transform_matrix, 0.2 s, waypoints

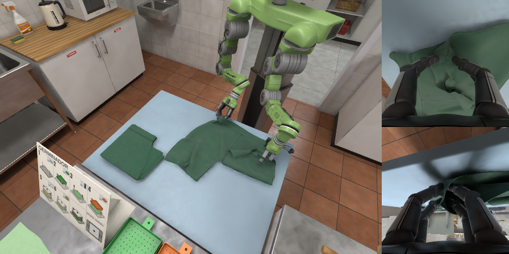R 298 46 852, 65 18 -74, -27 96 0, 0, tips 18 -8 148, 18 6 148, -18 6 148, -18 -9 148. L 238 391 847, 6 -10 -99, 87 49 0, 24, tips 18 20 146, 18 -20 147, -18 -64 147, -18 64 147. Base. Camera 881 665 1764, -32 -55 -77, -87 50 1
right matrix: -0.714 -0.271 0.646 0.298 -0.202 0.963 0.180 0.046 -0.670 -0.002 -0.742 0.852; gripper: 0.000; thumb: 0.018 -0.008 0.148; index: 0.018 0.006 0.148; middle: -0.018 0.006 0.148; ring: -0.018 -0.009 0.148
left matrix: -0.491 0.869 0.061 0.238 0.863 0.494 -0.104 0.391 -0.121 0.001 -0.993 0.847; gripper: 0.024; thumb: 0.018 0.020 0.146; index: 0.018 -0.020 0.147; middle: -0.018 -0.064 0.147; ring: -0.018 0.064 0.147
base: 0.000 0.000 0.000

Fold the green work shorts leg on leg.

right matrix: -0.715 -0.270 0.645 0.298 -0.202 0.963 0.179 0.046 -0.670 -0.002 -0.743 0.852; thumb: 0.018 0.025 0.126; index: 0.018 -0.038 0.114; middle: -0.018 -0.038 0.114; ring: -0.018 0.035 0.115
left matrix: -0.491 0.869 0.061 0.237 0.863 0.495 -0.103 0.392 -0.120 0.002 -0.993 0.846; gripper: 0.023; middle: -0.018 -0.064 0.146; ring: -0.018 0.064 0.146
